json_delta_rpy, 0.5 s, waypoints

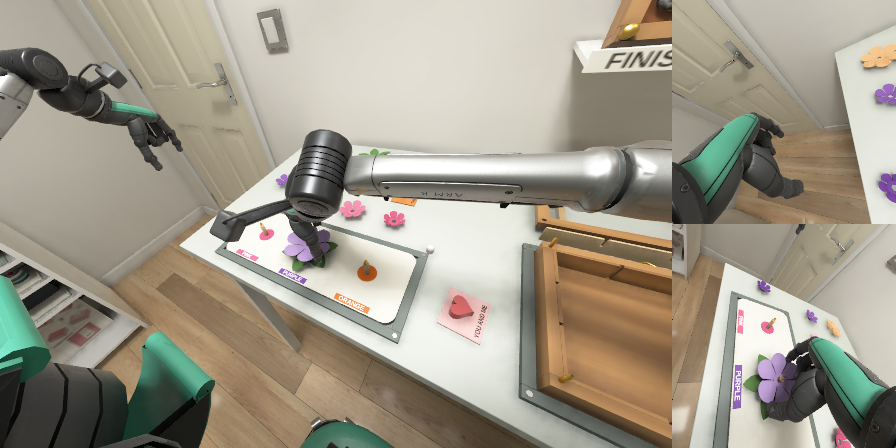R 393 273 859, 1 3 -100, 50 86 3, 43, tips 15 7 124, 15 85 125, 6 44 70, -10 41 62, -21 39 56. L 417 679 971, 1 -1 -100, -88 -47 -1, 50, tips 15 -3 124, 15 -92 126, 6 -44 74, -10 -40 65, -21 -39 59. Base. Head 31 30. Camera 202 47 1164, 57 45 -69, 50 -86 -15

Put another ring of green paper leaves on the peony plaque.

{"right": {"position": {"x": 15.6, "y": -85.9, "z": 44.3}, "rotation": {"roll": -0.2, "pitch": 0.4, "yaw": -10.6}, "grip": 0.60, "thumb": {"thumb_x": 0.1, "thumb_y": -9.8, "thumb_z": 0.0}, "index": {"index_x": 0.1, "index_y": 10.8, "index_z": 0.0}, "middle": {"middle_x": 0.0, "middle_y": 0.0, "middle_z": 3.0}, "ring": {"ring_x": 0.0, "ring_y": 0.0, "ring_z": 2.0}, "little": {"little_x": 0.0, "little_y": 0.0, "little_z": 2.0}}, "left": {"position": {"x": 82.3, "y": -88.8, "z": -14.4}, "rotation": {"roll": 0.0, "pitch": 0.1, "yaw": -8.3}, "thumb": {"thumb_x": 0.0, "thumb_y": 0.6, "thumb_z": -0.1}, "index": {"index_x": 0.0, "index_y": -0.4, "index_z": -0.7}, "middle": {"middle_x": 0.5, "middle_y": 0.4, "middle_z": 0.8}, "ring": {"ring_x": -0.3, "ring_y": 0.3, "ring_z": 0.9}, "little": {"little_x": 0.5, "little_y": 0.0, "little_z": 1.0}}}
